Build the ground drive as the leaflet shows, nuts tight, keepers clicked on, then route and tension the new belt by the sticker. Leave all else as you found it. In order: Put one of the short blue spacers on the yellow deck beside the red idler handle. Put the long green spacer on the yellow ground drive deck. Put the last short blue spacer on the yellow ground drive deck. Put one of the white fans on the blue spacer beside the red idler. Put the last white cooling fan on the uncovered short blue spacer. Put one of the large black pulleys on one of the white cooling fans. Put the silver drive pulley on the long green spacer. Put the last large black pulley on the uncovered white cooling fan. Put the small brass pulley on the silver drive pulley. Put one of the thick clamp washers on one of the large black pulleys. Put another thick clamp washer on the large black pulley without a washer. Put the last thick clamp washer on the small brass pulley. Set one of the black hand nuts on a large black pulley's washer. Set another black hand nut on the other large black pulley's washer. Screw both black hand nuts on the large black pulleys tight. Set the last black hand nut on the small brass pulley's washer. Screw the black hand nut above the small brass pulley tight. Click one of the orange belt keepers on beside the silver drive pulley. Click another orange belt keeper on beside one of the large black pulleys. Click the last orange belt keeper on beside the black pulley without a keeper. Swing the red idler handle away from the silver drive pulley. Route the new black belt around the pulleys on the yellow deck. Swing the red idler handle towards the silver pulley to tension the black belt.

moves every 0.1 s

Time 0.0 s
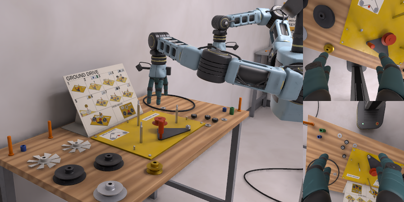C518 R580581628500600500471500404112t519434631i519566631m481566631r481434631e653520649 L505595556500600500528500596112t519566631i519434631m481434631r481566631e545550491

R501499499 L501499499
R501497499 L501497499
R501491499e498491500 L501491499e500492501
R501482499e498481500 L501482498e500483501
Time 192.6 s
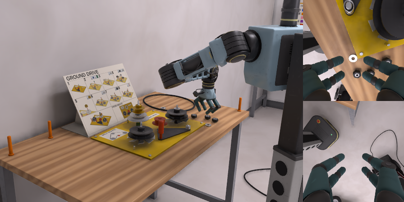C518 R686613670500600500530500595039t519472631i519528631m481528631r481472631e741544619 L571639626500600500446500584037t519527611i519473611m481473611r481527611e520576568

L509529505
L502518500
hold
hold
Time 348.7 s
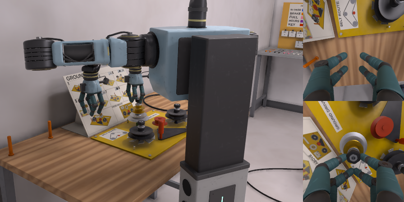C518 R481618618500600499535500406025t518480630i519520631m481506626r481495626e557550615 L438613563500600500573500431028t519522631i519478631m481478631r481521631e413544492

R501499510500570500500t500518494i500473488m500489495r500511495e497499499
R503499510500570500500t500517494i500474489m500491495r500509495e499501500
R505499510500570500500t500516495i500476490m500492496r500508496e502501501
R507499509500570500500t500515495i500477491m500494497r500507497e504501502
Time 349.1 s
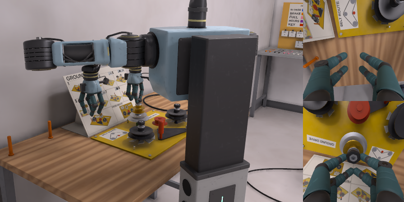C518 R481618622500600500455499411025t518479630i519521631m481506626r481494626e557550615 L438613563500600500573500431028t519522631i519478631m481478631r481521631e413544492

R509499507500570500500t501514496i500478492m500495498r500506498e505501503
R510499506500570500500t501513496i500479492m500496498r500505498e507502503
R511499503500570500500i500480493r500504498e508501504
R512499501500570500500t500512497i500482494m500498499r500503499e508502504
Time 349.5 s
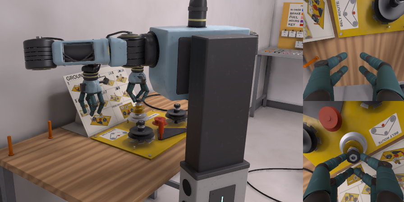C518 R484618624500600500404500473026t519479631i519521631m481507627r481494627e560550617 L438613563500600500573500431028t519522631i519478631m481478631r481521631e413544492

R513499499499570500500t500511497i500483494r500502499e510501505
R512499497499570500500i500484494m500499499r500501499e510502504
R511500494499571500500t500510497i500485495m500499500r500500499e509501504
R510500492500571500500t500509498i500486496m500501501r500499500e507502503
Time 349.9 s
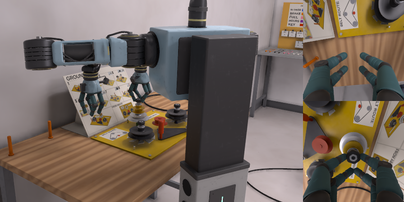C518 R488618624500600500415500553026t518479631i519521631m481507627r481493627e564551618 L438613563500600500573500431028t519522631i519478631m481478631r481521631e413544492

R509499491500570500500e507500503
R507499490500570500500t500510497i500484494m500499499r500501499
R505500489499570500500i500485495m500499499r500501500
R502500488499570500500t500508498i500487496m500501500r500499501
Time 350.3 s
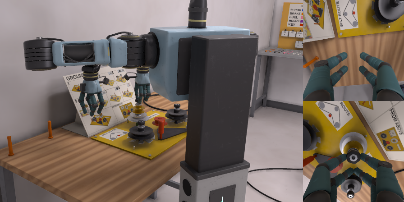C518 R490618621500600500482500598026t518479631i519521631m481508627r481493627e566551619 L438613563500600500573500431028t519522631i519478631m481478631r481521631e413544492

R500500488499570500500i500488496m500503501r500498501e498502499
R498500489500570500500t501507498r500498501
R496499490500570500500
R494499491500571500500
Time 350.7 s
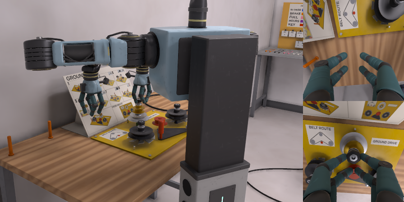C518 R489618617500600500560500580026t518479631i519522631m481510628r481491628e565552619 L438613563500600500573500431028t519522631i519478631m481478631r481521631e413544492

R494499493499559500500t500503499i500494498
R496500496500539500500t499500500i500499500m500499500r500501500
R499500498500519500500t499498500i500502500m500502500r500498500
Rt500496500i500504500m500504500r500496500
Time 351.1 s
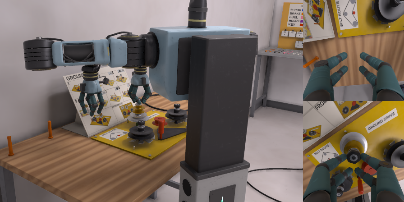C518 R487618615500600500593500538029t518478631i519523632m481510628r481491628e563554618 L438613563500600500573500431028t519522631i519478631m481478631r481521631e413544492

Rt500493500i500507500m500512502r500487502
Ri500505500m500513502r500486502
R501499500500500500500t500498500i500502500m500511502r500488502
Ri500499500m500507502r500492502
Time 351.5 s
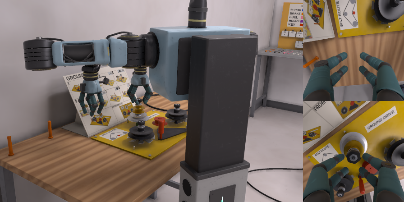C518 R487618615500600500593500536040t518472631i519528632m481521630r481480630e563554618 L438613563500600500573500431028t519522631i519478631m481478631r481521631e413544492

Rm500505501r500495501
R502499499500498500500
R504499500500484500500e501496501
R506500502500467500500r500499500e503495502
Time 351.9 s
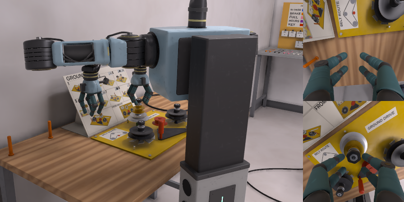C518 R487618615500600500593500538039t518472631i519527632m481526631r481474631e563554618 L438613563500600500573500431028t519522631i519478631m481478631r481521631e413544492

R508500505500449500500e506494503
R509500507500437500500e507495503
R507499509500429501500
R505499511500426501500
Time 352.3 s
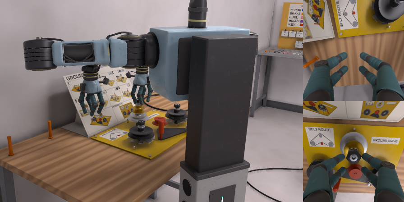C518 R489618618500600500546500589038t518472631i519527632m481527631r481473631e565552619 L438613563500600500573500431028t519522631i519478631m481478631r481521631e413544492

R503500511500426500500
R501500511500426500500e497498499
R498499510501425500500e496495499
R495499510501425501500e493496498
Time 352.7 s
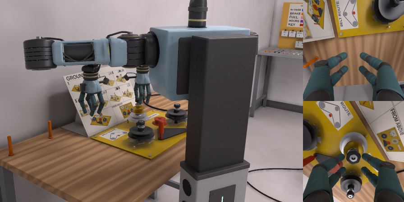C518 R489618622500600500460500592038t518472631i519527632m481527631r481473631e565551619 L438613563500600500573500431028t519522631i519478631m481478631r481521631e413544492

R493499508500425501500e492497497
R492499507500425500500e488500495
R491499504500425500500e487500494
R490499501500425500500e488499494
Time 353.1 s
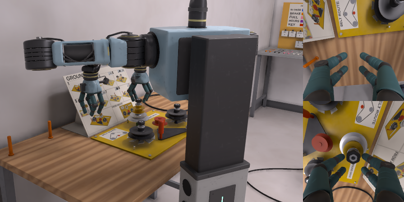C518 R487618624500600500404500527038t518472631i519527632m481527631r481473631e562551618 L438613563500600500573500431028t519522631i519478631m481478631r481521631e413544492

R489500498500426501500e487499494
R490500496501426501500e487501494
R491499494501425501500e490500495
R493499492501425501500e492499496
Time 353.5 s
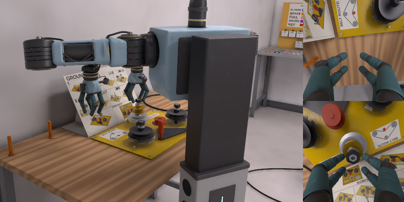C518 R483618624500600500418500443038t518472631i519527632m481527631r481473631e558550616 L438613563500600500573500431028t519522631i519478631m481478631r481521631e413544492

R495499490500425500500e493498496
R497499488500426500500
R500500488500426500500
R502500487500425500500
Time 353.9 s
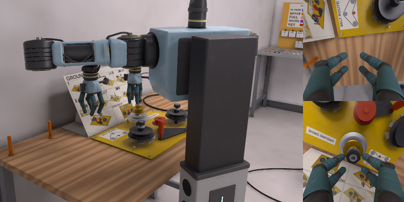C518 R481618620500600499492499400038t518472631i519527632m481527631r481473631e556550615 L438613563500600500573500431028t519522631i519478631m481478631r481521631e413544492

R504499488501425501500e501499501
R506499489501427501500t501505500i500494499m500495500r500505500e503498502
R508499492500434501500e504497503
R508500494500445500500t500505500i500494500r500505500e506497503
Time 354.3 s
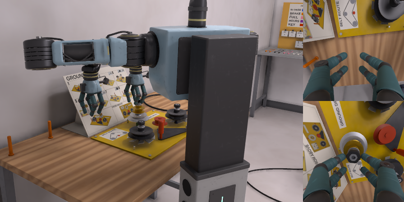C518 R482618617500600500570500429031t519476631i519524631m481524631r481476631e558550616 L438613563500600500573500431028t519522631i519478631m481478631r481521631e413544492

R506499496500464500500t500505500i500495500m500496500r500505500
Rt500507498i500490497m500491497r500510497
Rt500521491i500469485m500470486r500530486
Rt500532482i500454468m500457470r500543470
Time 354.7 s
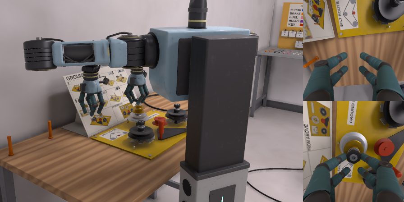C518 R483618616500600500589500454026t519479631i519521631m481513628r481488628e559549616 L438613563500600500573500431028t519522631i519478631m481478631r481521631e413544492

Rt500532482i500454467m500464474r500535473
R502499499t500530485i500456472m500475483r500525483
R501499500500508500500t500525489i500460478m500480488r500520488
R499499501500523500500t500524490i500463480m500482490r500518490
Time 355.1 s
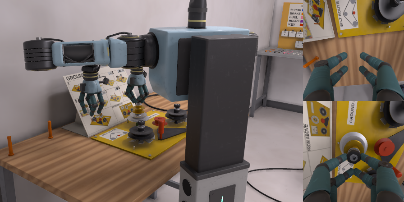C518 R483618616500600500589500454024t519481630i519521631m481505625r481496625e559549616 L438613563500600500573500431028t519522631i519478631m481478631r481521631e413544492

R497499503500541500500t500522491i500465482m500483491r500517491
R495499506500556500500t500521492i500467484m500485492r500515492
R496499508500566500500t500519493i500470486m500488494r500512493e492502496
R497499509500570500500t500517494i500472488m500490495r500510495e495499497
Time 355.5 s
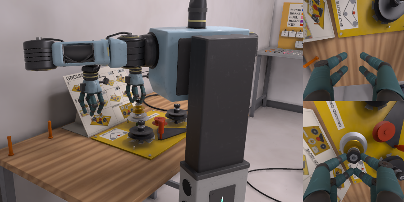C518 R481618617500600499556499417025t519480630i519521631m481506626r481495626e557550615 L438613563500600500573500431028t519522631i519478631m481478631r481521631e413544492

R500499510500572500500t500516495i500475490m500492497r500507496
R502499510500572500500t500514495i500477491m500494497r500506497
R504499510500572500500t500514496i500478492m500495498r500504498
R506499509500572500500t500513496i500480493m500497498r500503498e502501501
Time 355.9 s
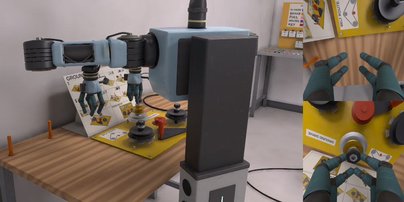C518 R481618621500600499476499403025t519479631i519521631m481506626r481495626e557551615 L438613563500600500573500431028t519522631i519478631m481478631r481521631e413544492

R508499508500572500500t500512496i500481493m500497499r500502499e503500502
R510499507500572500500i500482493m500498499r500502499e505500503
R511499504500572500500t500511497i500482494m500499500e508500504
R512499502500572500500r500502499e509502504
